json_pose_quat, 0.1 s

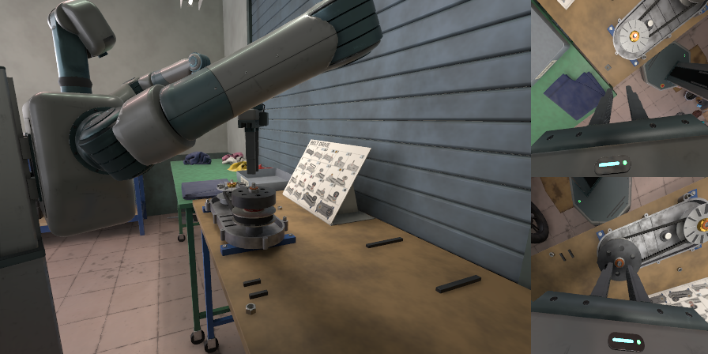R 430 -190 1046, 0 0 -100, 80 60 0, 32. L 519 228 1142, 0 0 -100, -80 -60 0, 31. Base. Camera -74 -775 1188, 67 71 -21, 73 -69 -1
{"right": {"position": [0.430, -0.190, 1.046], "rotation": [0.002, 0.447, 0.894, -0.001], "gripper": 0.032}, "left": {"position": [0.519, 0.228, 1.142], "rotation": [0.000, 0.894, -0.449, 0.000], "gripper": 0.031}, "base": [0.000, 0.000, 0.000]}

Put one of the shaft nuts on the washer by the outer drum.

{"right": {"position": [0.429, -0.190, 1.052]}}
